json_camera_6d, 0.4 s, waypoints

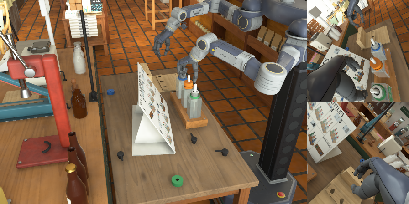R 51 -278 1676, 1 85 52, -89 25 -38, 23, tips 15 28 124, 24 66 125, 7 66 125, -10 40 66, -21 39 59. L 167 -118 1390, 4 85 53, 66 37 -66, 61, tips 15 -9 124, 24 -85 126, 7 -84 125, -10 -40 66, -21 -39 60. Base. Camera 861, -2 -85 -52
{"right": {"position": [0.051, -0.278, 1.676], "rotation": [0.458, 0.459, -0.762, -0.889, 0.250, -0.384], "gripper": 0.023, "thumb": [0.015, 0.028, 0.124], "index": [0.024, 0.066, 0.125], "middle": [0.007, 0.066, 0.125], "ring": [-0.010, 0.040, 0.066], "little": [-0.021, 0.039, 0.059]}, "left": {"position": [0.167, -0.118, 1.390], "rotation": [0.753, -0.375, 0.540, 0.656, 0.373, -0.656], "gripper": 0.061, "thumb": [0.015, -0.009, 0.124], "index": [0.024, -0.085, 0.126], "middle": [0.007, -0.084, 0.125], "ring": [-0.010, -0.040, 0.066], "little": [-0.021, -0.039, 0.060]}, "base": [0.000, 0.000, 0.000]}

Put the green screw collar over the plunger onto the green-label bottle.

{"right": {"position": [0.051, -0.278, 1.675], "rotation": [0.458, 0.460, -0.761, -0.889, 0.250, -0.383], "gripper": 0.023, "thumb": [0.015, 0.028, 0.124], "index": [0.024, 0.065, 0.125], "middle": [0.007, 0.066, 0.125], "ring": [-0.010, 0.040, 0.065], "little": [-0.021, 0.039, 0.060]}, "left": {"position": [0.145, -0.002, 1.306], "rotation": [0.365, -0.507, 0.781, 0.930, 0.165, -0.327], "gripper": 0.061, "thumb": [0.015, -0.008, 0.124], "index": [0.024, -0.085, 0.126], "middle": [0.007, -0.084, 0.125], "ring": [-0.010, -0.040, 0.066], "little": [-0.021, -0.040, 0.059]}, "base": [0.000, 0.000, 0.000]}
